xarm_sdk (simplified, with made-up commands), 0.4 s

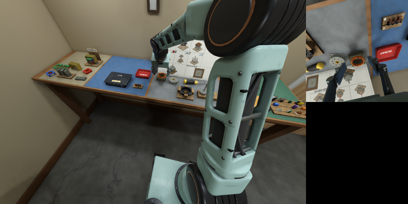R 602 232 85, 46 1 -89, -3 100 0, 81. Base. Camera -5 152 522, 61 14 -78, 22 -98 0
arm.set_servo_cartesian([601.6, 231.7, 85.4, -179.9, 27.5, -178.1])
arm.set_gripper_position(496)
base.move(0.0, 0.0, 0.0)

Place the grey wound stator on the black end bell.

arm.set_servo_cartesian([617.0, 231.9, 75.8, -180.1, 28.4, -178.2])
base.move(-0.1, 0.0, 0.0)
